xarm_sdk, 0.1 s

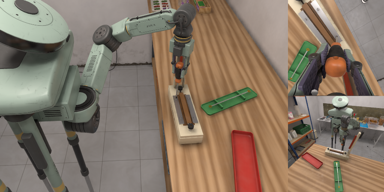R 618 195 241, 0 0 -100, -85 53 0, 31. Base. Camera 443 -657 889, 2 73 -68, 100 -4 -1
arm.set_servo_cartesian([618.4, 195.4, 241.0, 180.0, 0.1, -121.9])
arm.set_gripper_position(219)
base.move(0.0, 0.0, 0.0)

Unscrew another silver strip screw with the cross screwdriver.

arm.set_servo_cartesian([616.5, 196.5, 241.0, 180.0, 0.1, -150.4])
arm.set_gripper_position(153)
base.move(0.1, 0.2, 0.0)
